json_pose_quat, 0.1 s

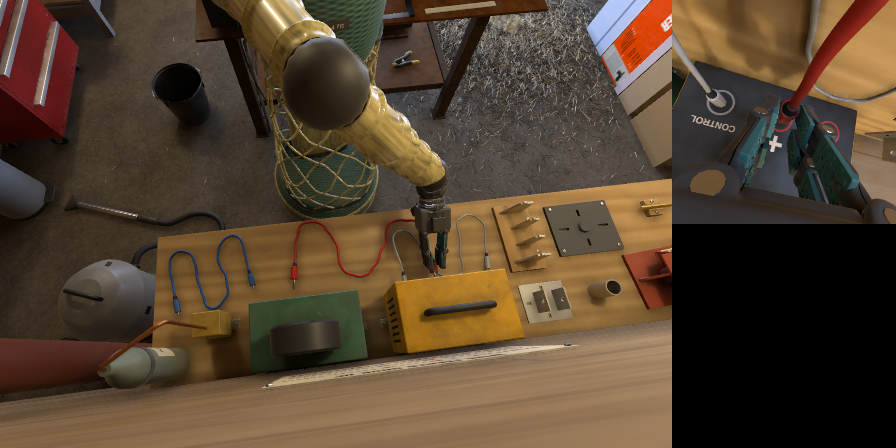R 737 132 71, 82 -10 -56, 12 99 -1, 20. Camera 890 -181 974, -33 9 -94, 25 97 0
{"arm": {"position": [0.737, 0.132, 0.071], "rotation": [0.467, 0.050, 0.882, -0.031], "gripper": 0.020}}

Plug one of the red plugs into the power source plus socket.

{"arm": {"position": [0.745, 0.132, 0.070], "rotation": [0.467, 0.049, 0.882, -0.030], "gripper": 0.000}}
